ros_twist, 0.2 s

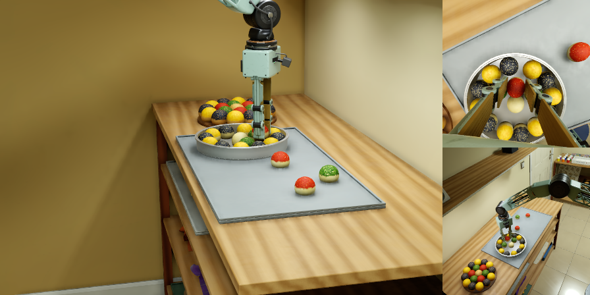R 1031 239 70, -1 0 -100, -54 -84 0, 45. Base. Camera 520 -1830 630, 18 94 -28, 98 -19 -2

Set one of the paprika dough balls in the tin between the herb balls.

twist: {linear: {x: -0.003, y: -0.003, z: -0.077}, angular: {x: 0.00, y: 0.00, z: 0.00}}
gripper: {position: 0.045}
cmd_vel: {linear: {x: 0.000, y: 0.000}, angular: {z: 0.00}}
